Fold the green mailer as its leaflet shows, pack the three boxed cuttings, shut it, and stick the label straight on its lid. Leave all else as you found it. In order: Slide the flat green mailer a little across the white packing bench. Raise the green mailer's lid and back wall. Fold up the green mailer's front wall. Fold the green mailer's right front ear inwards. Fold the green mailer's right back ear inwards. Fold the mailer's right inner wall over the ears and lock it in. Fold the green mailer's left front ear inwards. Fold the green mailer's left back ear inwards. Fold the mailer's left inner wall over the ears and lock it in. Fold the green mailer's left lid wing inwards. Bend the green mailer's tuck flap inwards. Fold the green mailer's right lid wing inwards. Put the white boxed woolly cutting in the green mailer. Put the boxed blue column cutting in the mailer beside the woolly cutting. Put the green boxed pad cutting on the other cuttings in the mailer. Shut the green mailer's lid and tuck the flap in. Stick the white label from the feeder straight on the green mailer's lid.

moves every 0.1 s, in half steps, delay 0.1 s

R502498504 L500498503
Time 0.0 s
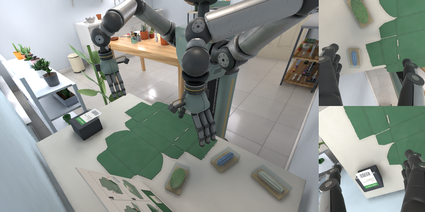C536 R434595427500600500546500411126t500425645i523574647m500574647r477574647e465516499 L517601357500600500454500589126t500576645i523426647m500426647r477426647e590511373

B498499505
B493496518
R503498503 B486491535
B481487550
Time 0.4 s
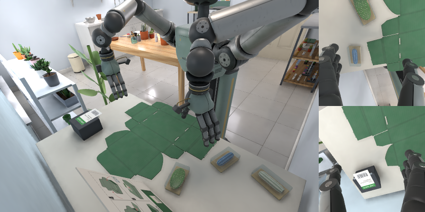C536 R438595424500600500549500413126t500425645i523574647m500574647r477574647e465516498 L523602357500600500450500587126t500576645i523426647m500426647r477426647e593511375

L507494507 B477484559
B475483565
B475483566
B477484560
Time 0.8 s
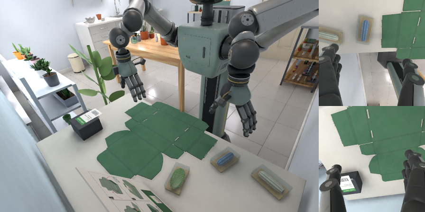C536 R459595414500600500565500424126t500425645i523574647m500574647r477574647e471516492 L555601364500600500435500576126t500576645i523426647m500426647r477426647e619511392

B481487549
B487491536
B494496519
hold
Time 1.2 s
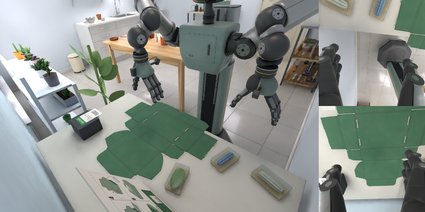C536 R475594409500600500574500433126t500425645i523574647m500574647r477574647e478516486 L577601372500600500426500567126t500576645i523426647m500426647r477426647e638511411

hold
hold
hold
hold
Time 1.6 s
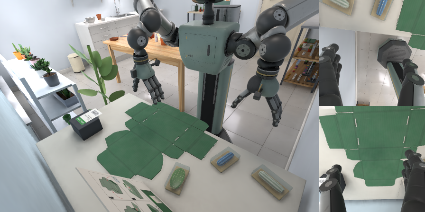C536 R474595408500600500574500433126t500425645i523574647m500574647r477574647e478516486 L577602371500600500426500567126t500576645i523426647m500426647r477426647e639511412

hold
hold
hold
hold
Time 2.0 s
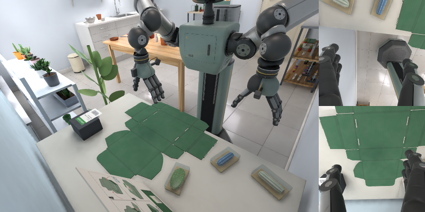C536 R475595408500600500574500433126t500425645i523574647m500574647r477574647e478516486 L577601372500600500425500567126t500576645i523426647m500426647r477426647e639511412

hold
R500494504 L500494504
R500486504e503490496 L500486504e496488497
R499476503e502478495 L501474502e495476496
R499464503e502468495 L501464502e495464496
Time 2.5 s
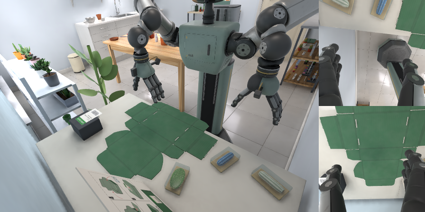C536 R475594408500600500574500433126t500425645i523574647m500574647r477574647e478515486 L577600372500600500426500567126t500576645i523426647m500426647r477426647e639510412

R500454504e504462495 L499454503e495458498
R502446504e509458495 L500446504e495454503
R502452504e506460495 L500450504e496458500
R500458504e502462495 L501456502e495460496
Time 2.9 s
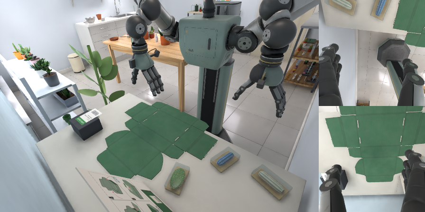C536 R475584408500600500574500433126t500425645i523574647m500574647r477574647e479506486 L577591372500600500426500567126t500576645i523426647m500426647r477426647e639501413

R499458503e503462496 L501456502e494458496
R499458503e502462495 L499458503e495458498
R500458504e502462495 L499458503e496460497
R500458504e503462496 L500458504e495460496
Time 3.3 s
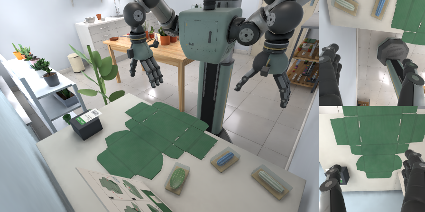C536 R475575408500600500574500433126t500425645i523574647m500574647r477574647e479497486 L577581372500600500425500567126t500576645i523426647m500426647r477426647e639492413

R500456504e504462495 L500458504e496458497
R500458504e504462494 L499456503e495458498
R501458502e504462494 L499456503e495460496
R499460503e502464495 L499460503e495460496
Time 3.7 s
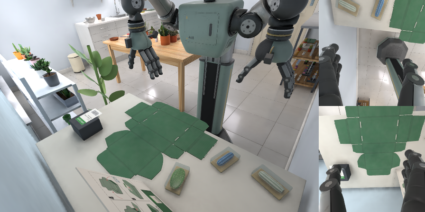C536 R475566408500600500574500433126t500425645i523574647m500574647r477574647e479488486 L577572372500600500425500567126t500576645i523426647m500426647r477426647e639483413

R500460504e502464495 L502460504e496460497
R500458504e503462496 L502458504e496460497
R500458504e503462496 L500456504e496460497
R500462504e502464495 L499460503e495460496
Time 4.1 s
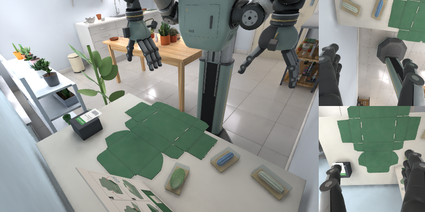C536 R475557408500600500574500433126t500425645i523574647m500574647r477574647e479479486 L577563372500600500425500567126t500576645i523426647m500426647r477426647e639474413

R500468504e497466495 L499468503e496462493
R499478503e497476495 L499478503e495472491
hold
hold
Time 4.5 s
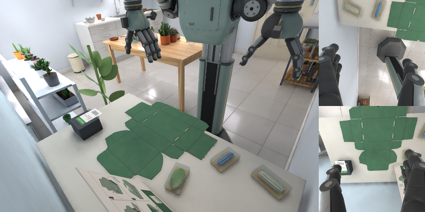C536 R475550408500600500574500433126t500425645i523574647m500574647r477574647e478471486 L577557371500600500426500567126t500576645i523426647m500426647r477426647e639466412

hold
hold
hold
hold
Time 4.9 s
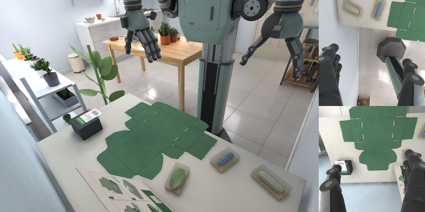C536 R475550408500600500574500433126t500425645i523574647m500574647r477574647e478471486 L577557371500600500426500567126t500576645i523426647m500426647r477426647e639466412

R500498504 L502498504500498500500
L506498499499496503500
L511500495500490504500
L515502490501484506500
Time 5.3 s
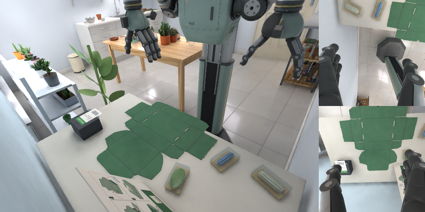C536 R475550408500600500574500433126t500425645i523574647m500574647r477574647e478471486 L577557371499600500425499566126t500576645i523426647m500426647r477426647e640467412

L522504486500480509500e523514502
L525506483501476511500
L528510484501470511500
L529518483502466512500
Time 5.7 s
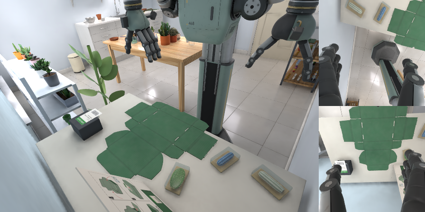C536 R475550408500600500574500433126t500425645i523574647m500574647r477574647e478471486 L582558367493600501416493554126t500576645i523426647m500426647r477426647e646471413

L530524480504464516500e545544499
L530530480506462517500
L527538482509460518500
L520548485512458519500
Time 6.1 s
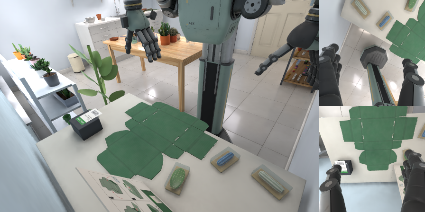C536 R475550408500600500574500433126t500425645i523574647m500574647r477574647e478471486 L588563362481598501406482529126t500576645i523426647m500426647r477426647e657481413

L511556490514456518500
L499564494518458518500e528582484
L484570499520460517500e520592478
L469576505522462516500e512594476
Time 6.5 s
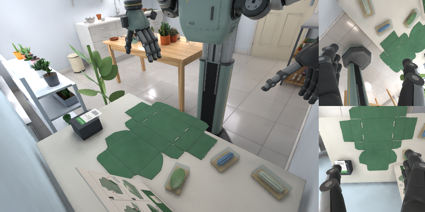C536 R475550408500600500574500433126t500425645i523574647m500574647r477574647e478471486 L590576359466594503406466494126t500576645i523426647m500426647r477426647e666497411

L454578510525466514500e500596469
L438578516526470511500e487598462
L423576521527472509500e472596458
L409572529526476507500e459590456
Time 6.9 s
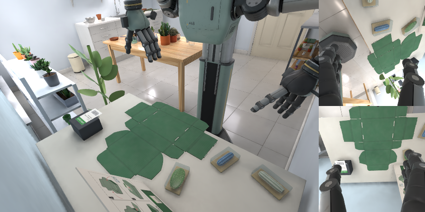C536 R475550408500600500574500433126t500425645i523574647m500574647r477574647e478471486 L580594361454588510416461463126t500576645i523426647m500426647r477426647e666518405

L399566536524480503500e447580453
L391556538522484500500e431566450
L382550543521486496500e415556445
L384544546516490492500e408542448
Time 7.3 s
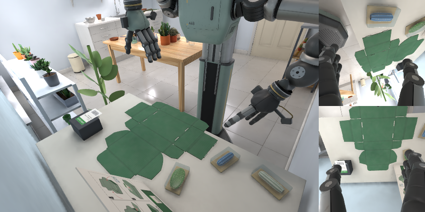C536 R475550408500600500574500433126t500425645i523574647m500574647r477574647e478471486 L559609367450584520424468443126t500576645i523426647m500426647r477426647e655535395

L394534543512492489500e407530455
L399526543507494487500e401514456
L408520540502494486500e401496461
L416514534496494484500e399486466
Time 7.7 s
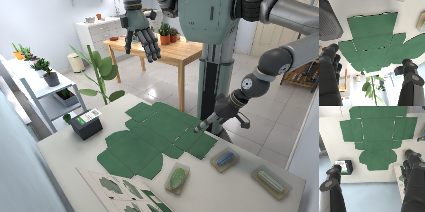C536 R475550408500600500574500433126t500425645i523574647m500574647r477574647e478471486 L535617376455585526426480436126t500576645i523426647m500426647r477426647e635541385

L426510527494496483500e398478472
L437506517489496483500e403468478
L446502508485494483500e407464485
L454496501483492484500e412458491
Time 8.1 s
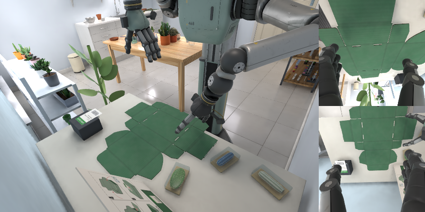C536 R475550408500600500574500433126t500425645i523574647m500574647r477574647e478471486 L518621381465592520426487434126t500576645i523426647m500426647r477426647e614536379

L461492493481492485500e419454496
L470490486480494488500e430452500
L475486482479494490500e439452504
L477484478478492491500e441456508
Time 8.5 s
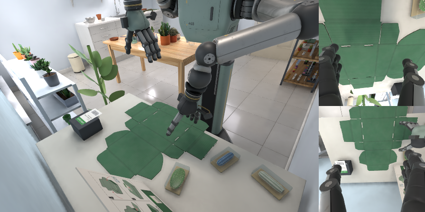C536 R475550408500600500574500433126t500425645i523574647m500574647r477574647e478471486 L510620379475597506428486432126t500576645i523426647m500426647r477426647e597526377

L484484477480492492500e446464510
L486482478481494494500e460466509
L490482480484496495500e463470510
L494484483487496497500e469478509
